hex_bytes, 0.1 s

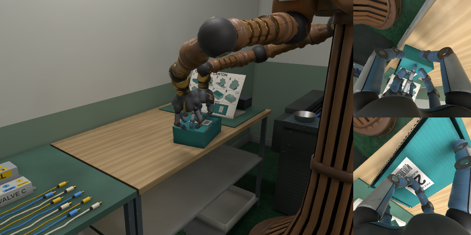R 129 540 1520, -5 100 3, -88 -5 47, 0, tips 0 -6 175, 127 0 171, 0 8 175, -130 0 171. L 60 474 1287, 19 92 35, -71 38 -60, 59, tips 0 40 179, 39 0 179, 0 -39 179, -39 0 179. Base. Camera 642, 0 33 94, 100 1 0

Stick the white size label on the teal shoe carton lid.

7FF805723800800800FFF80078B83B8558007C480089985A7D78007E1800800800800800800B26800800800800800800800800800800800800800800800
